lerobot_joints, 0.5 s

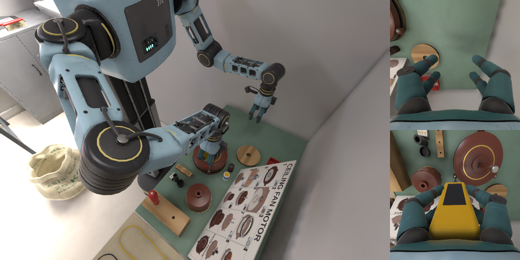R joints 79 39 -114 111 69 -65 0, 373 -125 977, 0 0 -100, 18 98 0, 35, tips 18 -26 130, 19 25 130, -19 25 131, -19 -25 130. L joints 20 10 -19 84 15 -100 -83, 484 189 952, 0 0 -100, 18 98 0, 60, tips 18 38 131, 19 -39 131, -19 -38 131, -19 38 131. Torso joints 902. Base. Camera 475 -452 1583, -28 54 -79, 90 43 -2
{"right_j1.pos": 79.1, "right_j2.pos": 38.7, "right_j3.pos": -114.1, "right_j4.pos": 111.4, "right_j5.pos": 68.8, "right_j6.pos": -65.0, "right_j7.pos": -0.4, "right_grip.pos": 31, "right_thumb_x.pos": 18.4, "right_thumb_y.pos": -25.8, "right_thumb_z.pos": 130.2, "right_index_x.pos": 18.6, "right_index_y.pos": 25.4, "right_index_z.pos": 130.5, "right_middle_x.pos": -18.6, "right_middle_y.pos": 25.1, "right_middle_z.pos": 130.6, "right_ring_x.pos": -18.6, "right_ring_y.pos": -24.6, "right_ring_z.pos": 130.5, "left_j1.pos": 20.3, "left_j2.pos": 9.6, "left_j3.pos": -18.6, "left_j4.pos": 84.1, "left_j5.pos": 15.0, "left_j6.pos": -100.3, "left_j7.pos": -82.8, "left_grip.pos": 54, "left_thumb_x.pos": 18.5, "left_thumb_y.pos": 38.1, "left_thumb_z.pos": 131.4, "left_index_x.pos": 18.6, "left_index_y.pos": -38.5, "left_index_z.pos": 131.1, "left_middle_x.pos": -18.6, "left_middle_y.pos": -38.0, "left_middle_z.pos": 131.0, "left_ring_x.pos": -18.6, "left_ring_y.pos": 37.6, "left_ring_z.pos": 131.1, "t1.pos": 901.7, "forward.pos": 0.0, "left.pos": 0.0, "turn_left.pos": 0.0}

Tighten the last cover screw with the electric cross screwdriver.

{"right_j1.pos": 78.8, "right_j2.pos": 38.5, "right_j3.pos": -114.2, "right_j4.pos": 111.1, "right_j5.pos": 68.7, "right_j6.pos": -64.7, "right_j7.pos": -0.3, "right_grip.pos": 18, "right_thumb_x.pos": 18.0, "right_thumb_y.pos": 0.3, "right_thumb_z.pos": 120.9, "right_index_x.pos": 19.6, "right_index_y.pos": -14.5, "right_index_z.pos": 109.5, "right_middle_x.pos": -17.6, "right_middle_y.pos": -15.0, "right_middle_z.pos": 108.7, "right_ring_x.pos": -17.6, "right_ring_y.pos": 14.4, "right_ring_z.pos": 109.5, "left_j1.pos": 20.5, "left_j2.pos": 9.5, "left_j3.pos": -18.6, "left_j4.pos": 84.0, "left_j5.pos": 15.0, "left_j6.pos": -100.4, "left_j7.pos": -82.9, "left_grip.pos": 54, "left_thumb_x.pos": 18.5, "left_thumb_y.pos": 37.9, "left_thumb_z.pos": 131.4, "left_index_x.pos": 18.6, "left_index_y.pos": -38.2, "left_index_z.pos": 131.1, "left_middle_x.pos": -18.6, "left_middle_y.pos": -37.2, "left_middle_z.pos": 131.0, "left_ring_x.pos": -18.6, "left_ring_y.pos": 37.1, "left_ring_z.pos": 130.6, "t1.pos": 901.4, "forward.pos": 0.1, "left.pos": 0.0, "turn_left.pos": 0.0}
